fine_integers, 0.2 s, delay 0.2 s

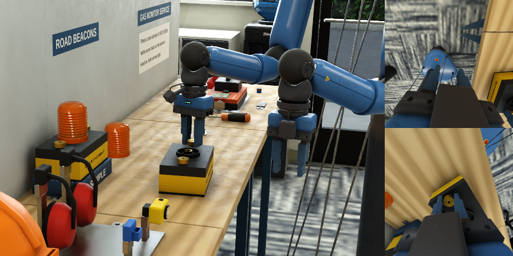R 468 -86 940, 0 0 -100, -60 80 0, 26. L 379 264 972, -1 0 -100, 71 -71 0, 43. Base. Camera 1061 1412 1426, -35 -90 -27, -93 36 3
46781,-8616,93969,-9864,29824,45,2575,37872,26373,97227,-29033,-11979,95,4293,0,0,0

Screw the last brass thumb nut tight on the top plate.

46723,-8614,94011,-9062,30071,50,4075,37869,26366,97233,-29042,-11979,90,4292,3,-4,-3
